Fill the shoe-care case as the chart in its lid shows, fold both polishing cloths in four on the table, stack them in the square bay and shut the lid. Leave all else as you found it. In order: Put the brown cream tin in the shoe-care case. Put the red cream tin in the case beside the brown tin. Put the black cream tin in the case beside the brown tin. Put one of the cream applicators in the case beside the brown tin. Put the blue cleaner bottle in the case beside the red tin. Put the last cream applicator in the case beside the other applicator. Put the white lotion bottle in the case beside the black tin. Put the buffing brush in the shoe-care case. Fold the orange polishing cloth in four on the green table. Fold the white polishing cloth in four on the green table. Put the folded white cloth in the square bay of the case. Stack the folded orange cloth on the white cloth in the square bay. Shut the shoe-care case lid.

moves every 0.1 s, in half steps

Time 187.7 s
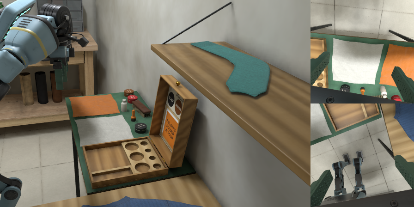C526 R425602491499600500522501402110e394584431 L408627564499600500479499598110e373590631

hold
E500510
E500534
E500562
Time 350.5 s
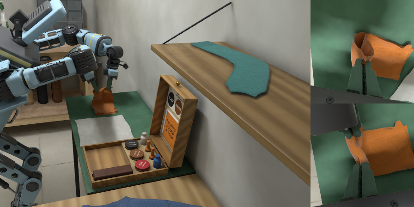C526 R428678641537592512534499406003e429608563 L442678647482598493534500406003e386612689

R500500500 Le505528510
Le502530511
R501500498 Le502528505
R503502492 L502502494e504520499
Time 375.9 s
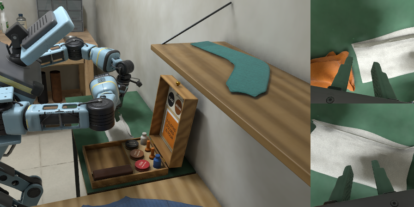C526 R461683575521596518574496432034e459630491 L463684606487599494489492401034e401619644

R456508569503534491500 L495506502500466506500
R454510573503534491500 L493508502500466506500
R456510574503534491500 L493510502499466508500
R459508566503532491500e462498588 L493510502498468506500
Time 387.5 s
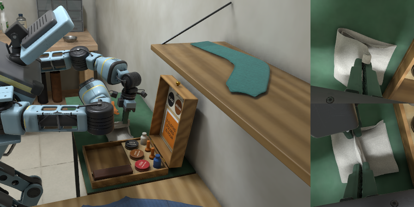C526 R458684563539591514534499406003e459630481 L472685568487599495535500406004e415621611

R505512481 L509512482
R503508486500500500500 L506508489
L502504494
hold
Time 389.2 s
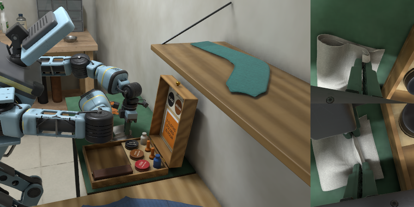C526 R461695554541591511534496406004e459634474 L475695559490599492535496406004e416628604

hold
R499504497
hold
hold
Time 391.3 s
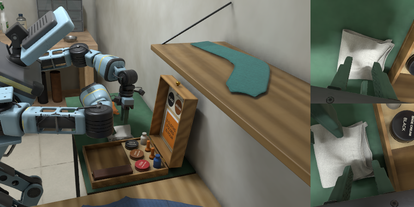C526 R461687553540591504535489407037e459629477 L471683570494599485534488407037e411619623

R497478526497502508500 L456484597503500499500
R499484527497502509500 L456484597
R498488529498500512500e499490527 L455484594502500501503
R499492532498502512500 L455488596503500499500
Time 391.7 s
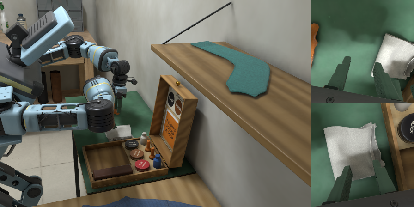C526 R461683559533594502535489407037e459627483 L461680591495599486534489407040e401615643

R499496532496502511503 L455492594
R499498532495502513500 L453498596501500496500e434492570
R501498532495502513503 L450504592501498496500
R502500530495502513500 L448506592502498494500
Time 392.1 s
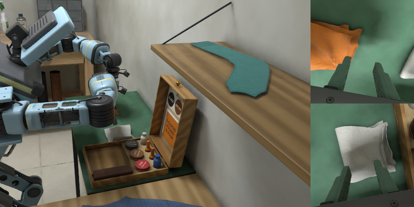C526 R461682565525597498534489407041e458627491 L452679610498599487534489407040e386613659

R502502530495500513500 L448510590504500495500
R502502529495500513500 L452510585504500495500
R501502526496502511500 L456508575501500496500
R501502520497502509500 L466506558501500496500e447506528
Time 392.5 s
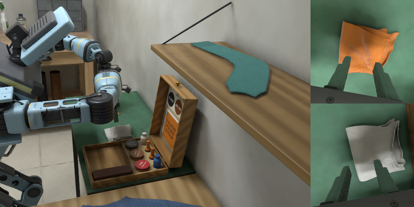C526 R461683572514599494534489407041e457629499 L440681631503599489534489407040e369616671

R500500511498500506500 L478506539e467502516
R501500504 L489502517e485502507
L499500504e497500501
Le503500499
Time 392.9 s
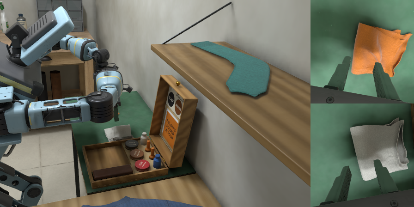C526 R461683574512599493535489407041e456629501 L437681636504599490534489407040e364616673

hold
hold
R503504499
R503512499
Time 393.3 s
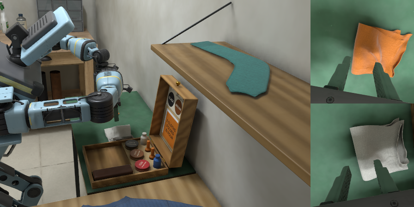C526 R461683574512599493535489407041e456629501 L437681636503599490534489407040e365616673

R505522498
R507528498
R505530498
R504530499
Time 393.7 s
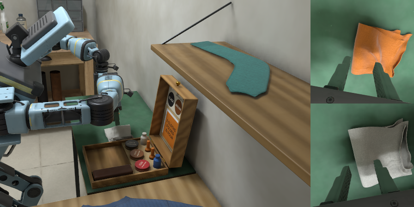C526 R462688574512599493535489407041e457632500 L437681636503599490534489407040e365616673

R505532498e500510500
R505532498
R504530499
R503528499497500501500
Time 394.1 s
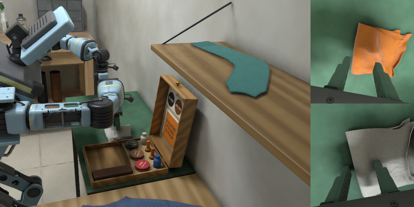C526 R464696573512599493534489407041e457635500 L437681636503599490534489407040e365616673

R500520500
R500514500500500500500
hold
hold
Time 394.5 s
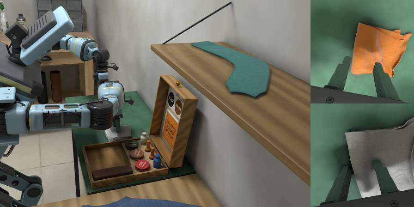C526 R464698573512599493535489407041e456637500 L437681636504599490534489407040e365616673

hold
R503506497498500499495
R504506495
R505506493498500499493
R506506489
R507506488
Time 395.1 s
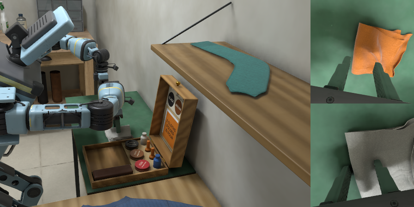C526 R464698573511599493535490407037e457637500 L437681636503599490534489407040e365616673

R505506487498502499493
R505504487
R504504489498500499493
R506504489 L500500500
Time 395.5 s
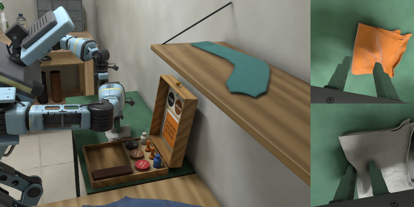C526 R465698571511599493534490407024e457637498 L437681636503599490534489407040e365616673

R503504491498500499493
R503504492
R501502496498500499497
hold
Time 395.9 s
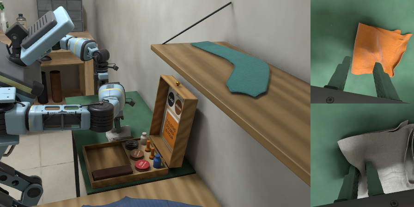C526 R465698570512599493534489407015e457637497 L437681636503599490534489407040e365616673

hold
R501502496500500500496
hold
R502504494500500500497
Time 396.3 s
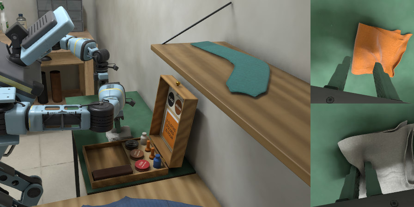C526 R465698570512599493534489407011e457637497 L437681636503599490534489407040e365616673

hold
R499504496500500500497
hold
R499504497
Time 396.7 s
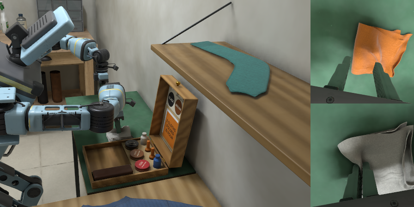C526 R466698569512599493534489407004e458637496 L437681636503599490534489407040e365616673

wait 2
R499496497499498502506
R498486495
R498472493501496503500
R499460491502494505500
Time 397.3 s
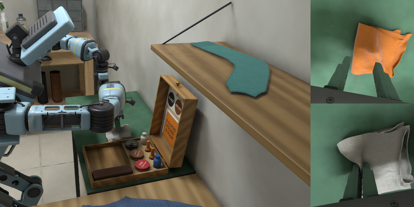C526 R465696568511599493535490407004e458636495 L437681636503599490534489407040e365616673

R499456491502492505500e504474484
R497456490502490505500
R498458489501488504500
R498460487501488504500
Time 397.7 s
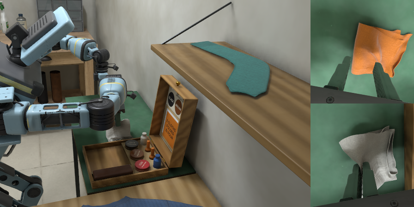C526 R465686566508600496543493410004e459631491 L437681636503599490534489407040e365616673

R496464488501486504500
R496468488501484504500
R495472490501484504500
R495476492501484503500
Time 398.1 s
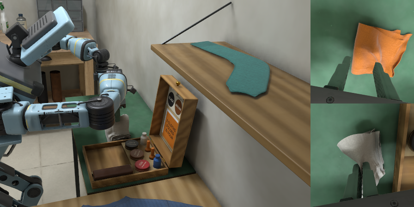C526 R464678563505600497553495415004e459628488 L437681636503599490534489407040e365616673

R495478492501482503500
R496480492501482503500
R496482494501484503500
R494484494501484504500
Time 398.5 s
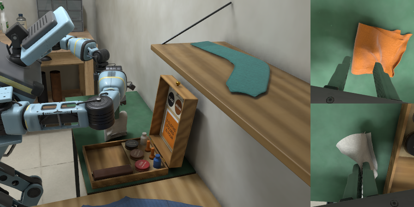C526 R463674561503600499564497423004e459626485 L437681636503599490534489407040e365616673

R495482492499482504500
R495482492499482502500
R494484494501484503500e500490489
R496486494501486503500e499488496
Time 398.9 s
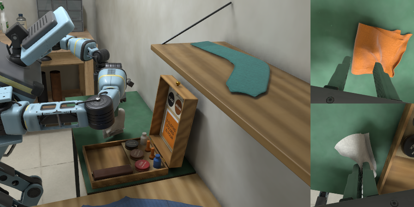C526 R462670560501600499573499432004e459625484 L437682636503599490534489407040e365616673

R497490497499488502500
R497494497499492502500
R498496499
hold
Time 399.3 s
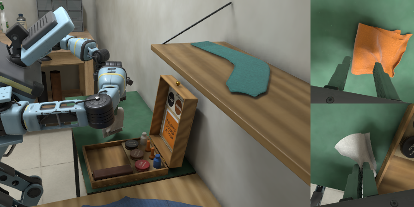C526 R461668559500600499578500437004e459624483 L437681636503599490534489407040e365617673

hold
hold
hold
hold
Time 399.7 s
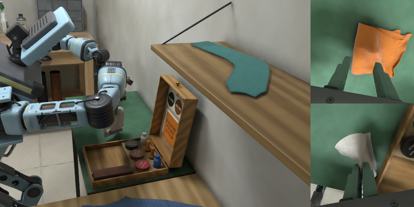C526 R461668559500600499577500437004e459624483 L437681636503599490534489407040e365617673

hold
hold
hold
hold
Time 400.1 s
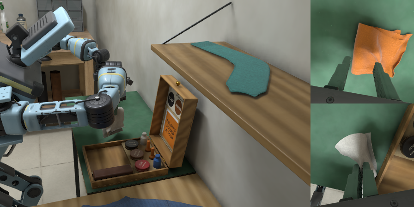C526 R461668559500600499577500437004e459624483 L437681636503599490534489407040e365617673

R500500500500494500500
R499500497500486500500
R495500496500476500500
R496498494500470500500
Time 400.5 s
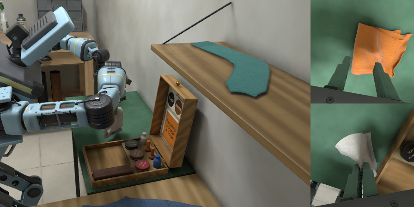C526 R461668559500600500585500448004e459624483 L437681636503599490534489407040e365617673

R496498494498466499500
R494500494498464499500
R494500494500462500500
R494498494501462498500
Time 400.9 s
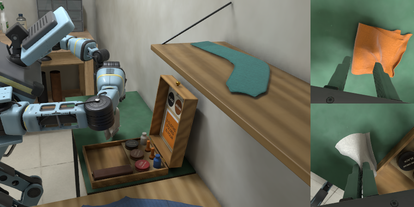C526 R460668557501600499596499473004e459625481 L437681636503599490534489407040e365617673

R494498494501462498500
R494498494498462499500e499494496
R494498494498462499500e499494496
R494498494500464500500e500500494
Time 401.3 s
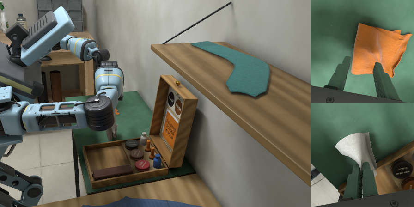C526 R458667556502600499600498498004e459624480 L437681636503599490534489407040e365616673

R494500494500464500500e500502494
R496500494500464500500
R496498494501462498500
R494500494501462498500
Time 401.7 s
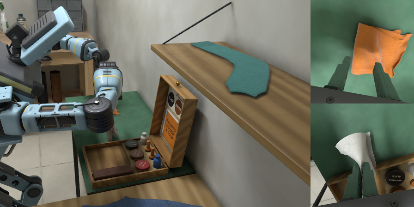C526 R457667554503600501595497530004e459625478 L437681636503599490534489407040e365616673

R494498494500464500500
R494498494500464500500
R494500494500462500500
R496500494500462500500
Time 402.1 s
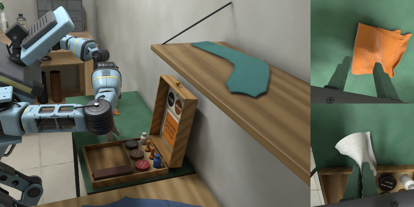C526 R456667553502600501585497553004e459626477 L437681636503599490534489407040e365616673

R496498494501464498500
R493498495501464498500
R493498495500462500500e500496489
R494500494500462500500
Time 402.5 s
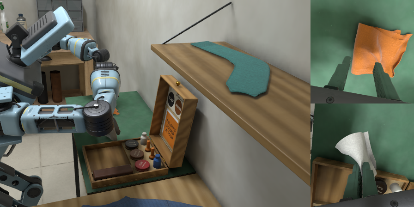C526 R454667552502600503564496577004e459626475 L437682636503599490534489407040e365616673

R494498494500464500500
R494498494500464500500
R494500494500462500500
R494500494502462501500
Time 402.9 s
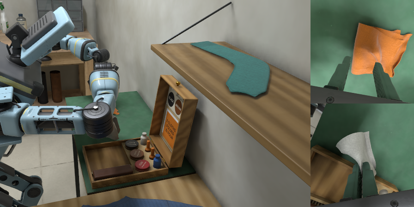C526 R453667550501600504539496592004e459627473 L437681636503599490534489407040e365616673

R495498492503464499500
R495498490503464499500
R496500488504464499500
R497502484509464499500
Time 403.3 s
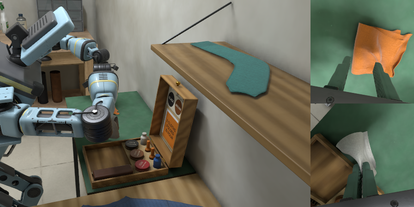C526 R452666548501600507516493598004e459629470 L437681636503599490534489407040e365616673

R497502478511464500500
R496502475513466500500e492508452
R496504475513466500500
R498504476513466500500
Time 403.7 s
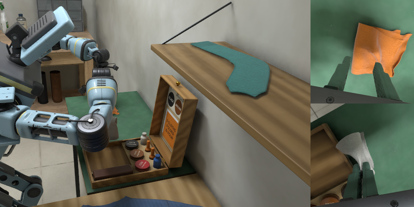C526 R451667543498599516489484598004e457631460 L437681636504599490534489407040e365616673

R498504476512468502500
R497502478511472504500
R499500485509478503500
R500502489506486502500
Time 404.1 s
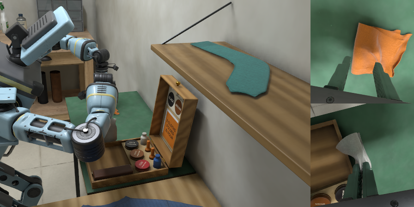C526 R451667539492597524469475592004e455635451 L437681636503599490534489407040e365616673

hold
R499500497500498500500
hold
R500500500
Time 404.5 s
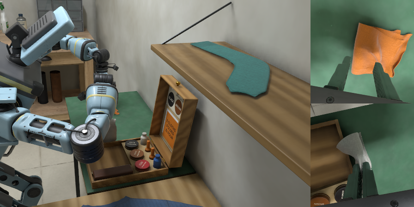C526 R451668538491597524467474591004e454635450 L437681636503599490534489407040e365616673

hold
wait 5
R501502496502500501500
R503506491
R504512484506500502500
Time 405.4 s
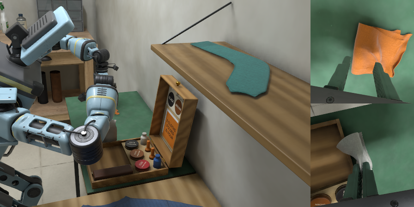C526 R451669537490596525467473590004e454636449 L437681636503599490534489407040e365616673

R506516479508500503500
R507518475508500503500
R507518475508498503500
R508518473508498503500
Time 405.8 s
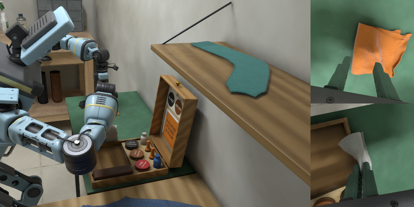C526 R453672531488594531467467588004e450639441 L437681636503599490534489407040e365616673

R510518474508500503500
R510518474506500502500
R508518473506500502500
R508518473506500502500
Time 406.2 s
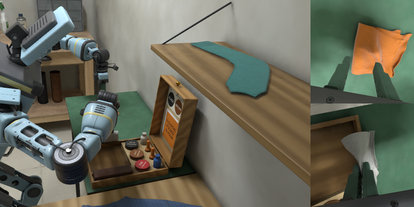C526 R455676525486592536468462587004e445642433 L437681636503599490534489407040e365616673

R510516474508500501500
R510518474506500502500
R510518474506500502500
R510518474
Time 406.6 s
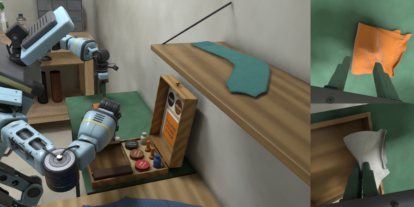C526 R457680520485590540469457585004e440643426 L437681636503599490534489407040e365616673

R510518474504500501500
R510520474504500501500
R510520474504500501500
R509518476
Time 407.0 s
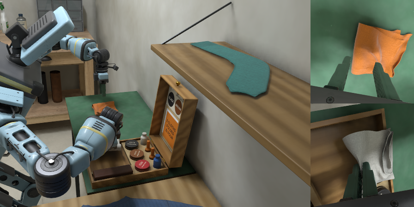C526 R459685514484589543469454583004e436644421 L437681636503599490534489407040e365616673

R507516479502500501500
R505512485
R504508489502500501500
hold
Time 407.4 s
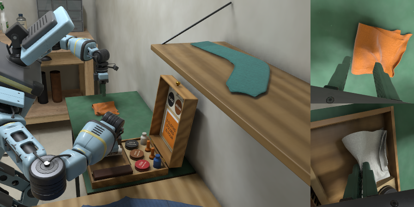C526 R460687511484588544469453583004e433644419 L437681636503599490534489407040e365616673

hold
hold
hold
R501506498
R502512494
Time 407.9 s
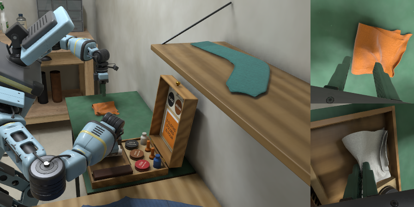C526 R460688511484588544469453583004e433644419 L437681636503599490534489407040e365616673

R503516491
R502518488e494494494
R503520486498500499500
R505520487
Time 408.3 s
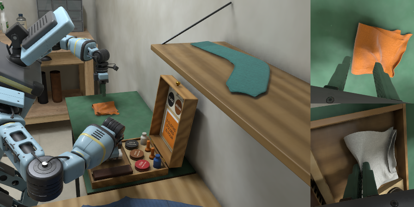C526 R461692508484589543469454583004e431643417 L437681636503599490534489407040e365616673

R504520489
R504520489
R503516491498500499500
R503512492
